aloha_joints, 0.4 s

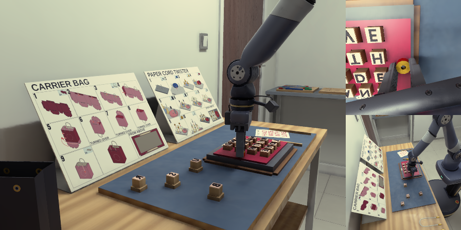R joints 1 39 103 0 38 164, 447 -8 59, -1 0 -100, -25 97 0, 24. Torso joints 511. Base. Camera 154 784 337, 54 -82 -20, -84 -55 -1
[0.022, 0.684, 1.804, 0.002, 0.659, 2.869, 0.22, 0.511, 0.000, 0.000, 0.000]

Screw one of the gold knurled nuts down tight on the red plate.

[0.021, 0.684, 1.803, 0.001, 0.661, 2.836, 0.35, 0.511, 0.000, 0.000, 0.000]
